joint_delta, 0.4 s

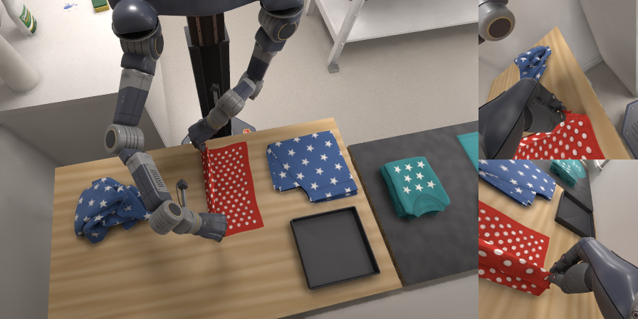R joints 24 63 -56 53 80 -78 -61, 602 -113 924, 0 -1 -100, 21 98 -1, 0, tips 17 41 125, 21 52 126, 6 47 125, -13 47 122, -28 49 110. L joints -77 18 38 112 15 -100 -41, 282 -103 923, 0 0 -100, -8 100 0, 0, tips 16 -45 124, 22 -56 127, 4 -47 125, -12 -47 122, -28 -50 110. Torso joints 609. Base. Camera 781 -87 1852, -39 10 -92, 22 97 1

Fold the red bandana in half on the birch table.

R464480477471501553496500t505541475i497474487m500491495r500500500l500500500 L503407522513562558481500t505461476i497528487m501512493r500500500l500500500 B500500500
